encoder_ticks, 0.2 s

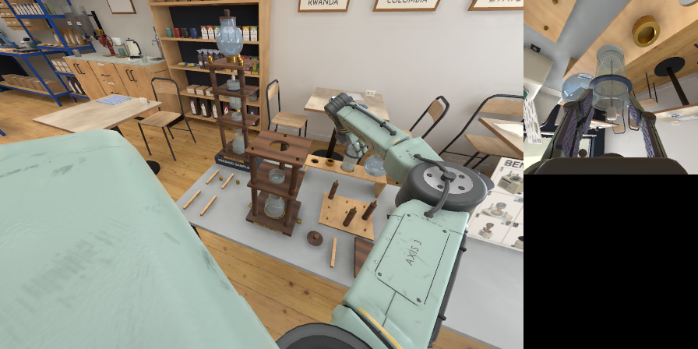R joints 4 104 -94 67 65 -86 -97, 924 259 211, 60 -21 -77, 33 94 0, 55. Torso joints 619. Base. Head 48 42. Camera 213 62 615, 50 55 -67, 74 -67 0
2097,3230,976,2808,2789,1070,940,55,619,0,0,2048,2591,2524

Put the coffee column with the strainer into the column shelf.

2115,3272,999,2843,2818,1055,913,48,619,0,0,2048,2589,2524
